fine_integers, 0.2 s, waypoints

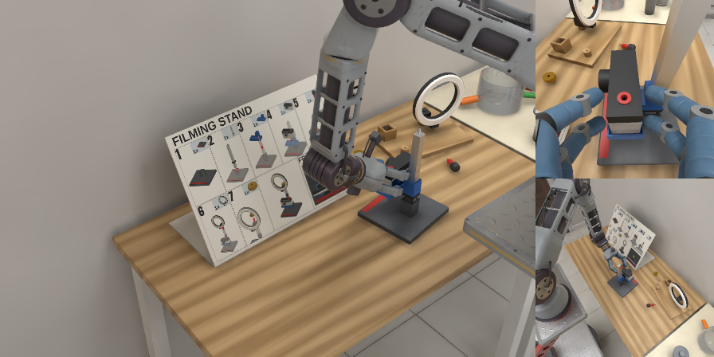R 595 75 119, 12 -83 -55, -99 -15 2, 44, tips 18 -30 146, 18 30 146, -18 30 146, -18 -30 146. Camera -223 996 1030, 65 -47 -60, -60 -80 -2
59496,7535,11867,17673,-14992,9346,4402,1821,-3015,14563,1842,2987,14599,-1842,3019,14581,-1842,-2999,14599

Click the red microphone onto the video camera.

59318,8985,12814,17677,-14995,9353,5167,1822,-3528,14665,1842,3557,14699,-1842,3592,14682,-1842,-3571,14699
